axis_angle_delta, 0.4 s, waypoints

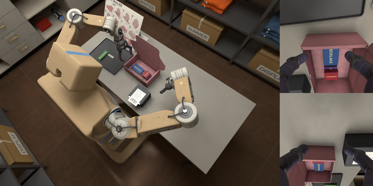R 413 -234 148, 0 35 -94, -100 0 0, 64, tips 0 -41 146, 0 40 147. L 434 157 120, 1 -21 -98, 100 0 1, 65, tips 0 41 146, 0 -41 146. Base. Camera 15 -493 1125, 24 34 -91, 68 -73 -9

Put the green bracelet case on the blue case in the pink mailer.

right position: 0.0 0.1 0.0; rotation: -0.99 -0.15 -0.01 0.1; gripper: 6.4; thumb: 0.0 0.0 0.0; index: 0.0 0.0 0.0
left position: -3.0 12.4 -0.7; rotation: 0.00 0.02 1.00 26.7; gripper: 6.6; thumb: 0.0 0.0 0.0; index: 0.0 -0.1 0.0
base: 0.0 0.0 0.0
